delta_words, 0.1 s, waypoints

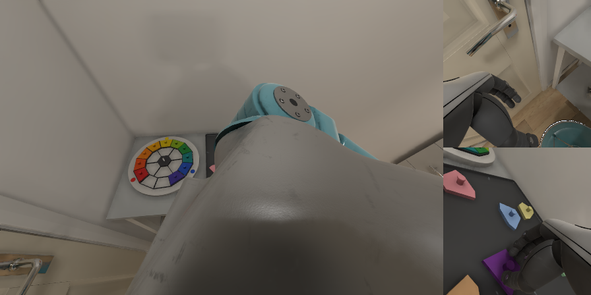R 180 633 402, 0 100 0, -48 0 88, 26, tips 15 26 124, 24 67 125, 6 66 125. L -297 501 -99, 44 88 18, 90 -44 -5, 60, tips 15 -9 124, 21 -84 125, 4 -84 125. Base. Head -73 52. Camera 672, 0 78 62, 100 0 0

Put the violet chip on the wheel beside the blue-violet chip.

R down 10 near 1 tipaway 0 close 9t500504500i500495500m500493500 L right 0 tipaway 0 open 1t500500500i500500500m500500500 B500500501 E502500
